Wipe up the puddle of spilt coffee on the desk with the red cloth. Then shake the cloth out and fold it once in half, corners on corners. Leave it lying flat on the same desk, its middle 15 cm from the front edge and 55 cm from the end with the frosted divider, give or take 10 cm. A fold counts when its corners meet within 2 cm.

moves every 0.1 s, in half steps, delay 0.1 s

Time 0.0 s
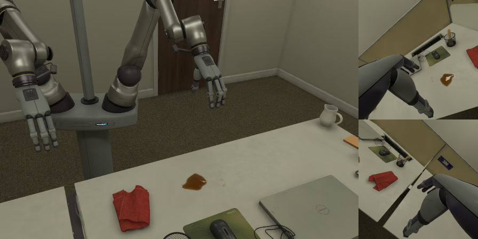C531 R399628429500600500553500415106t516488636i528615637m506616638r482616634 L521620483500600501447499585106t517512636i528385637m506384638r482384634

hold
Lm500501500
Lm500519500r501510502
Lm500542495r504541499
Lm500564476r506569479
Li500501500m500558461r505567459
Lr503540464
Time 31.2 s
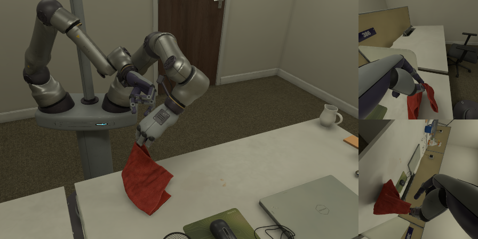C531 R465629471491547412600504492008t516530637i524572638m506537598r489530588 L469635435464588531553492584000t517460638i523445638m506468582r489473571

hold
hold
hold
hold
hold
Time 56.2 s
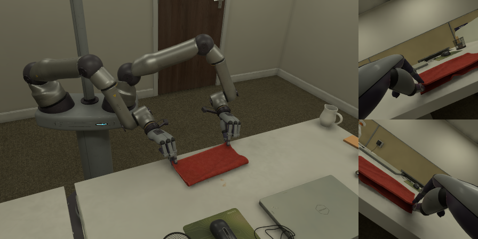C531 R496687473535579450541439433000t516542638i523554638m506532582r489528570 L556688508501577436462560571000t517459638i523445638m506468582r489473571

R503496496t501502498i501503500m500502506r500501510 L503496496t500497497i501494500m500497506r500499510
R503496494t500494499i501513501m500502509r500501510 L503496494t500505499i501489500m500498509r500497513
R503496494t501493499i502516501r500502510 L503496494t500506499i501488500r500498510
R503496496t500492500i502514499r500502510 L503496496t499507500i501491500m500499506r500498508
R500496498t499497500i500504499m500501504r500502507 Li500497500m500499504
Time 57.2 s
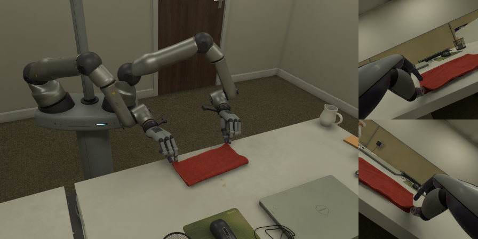C531 R494685475536579450541439433001t516534637i524568638m506536598r489531588 L556686511501577436463560571001t516466636i524432638m505464598r489469588

R477476521 L495476534
R476450517 L500448532
R474424517 L504424531
R472412514 L504414531
R474414515 L506414529
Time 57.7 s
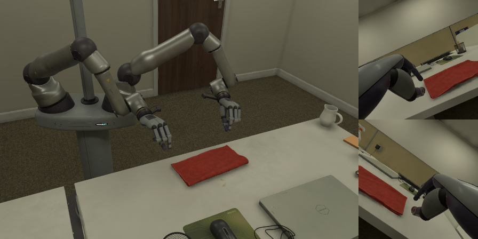C531 R486669481536579450541438433002t516534637i524568638m506536599r489531588 L556671521501577436462560571001t516466636i524432638m506464598r489469588

R474414515 L506412529
R474416513 L504416529
R478430511 L503430523
R485448508 L504450517
R493474505 L503474508
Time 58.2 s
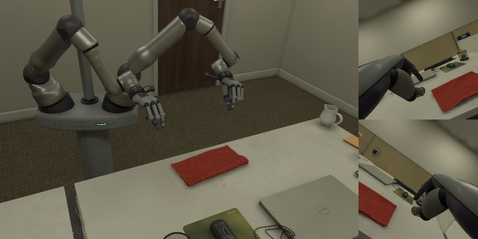C531 R480650484536579450541439433002t516534637i524568638m506536599r489531588 L557651527501577436462560571001t516466636i524432638m506464598r489469588

hold
R500500500
hold
hold
L500500500
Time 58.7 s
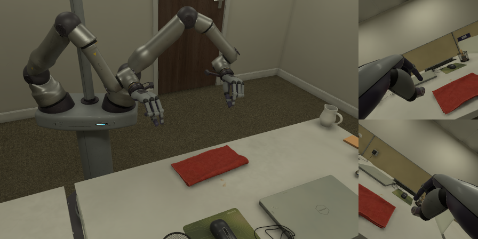C531 R480648484535579450541439433002t516534637i524568638m506536599r489531588 L558649528501577436462560571001t516466636i524432638m506464598r489469588

hold
hold
hold
hold
hold
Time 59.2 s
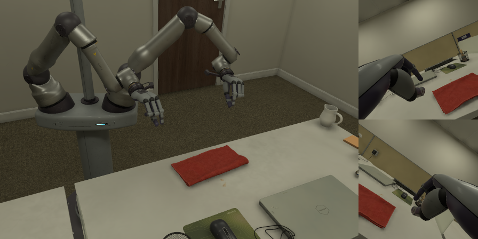C531 R480648484535579450541439433002t516534637i524568638m505536599r489531588 L558649528501577436462560571001t516466636i524432638m506464598r489469588

hold
hold
hold
hold
hold
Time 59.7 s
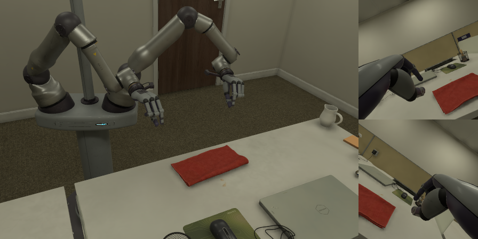C531 R480648484535579450541439433002t516534637i524568638m505536599r489531588 L558649528501577436462560571001t516466636i524432638m505464598r489469588

done
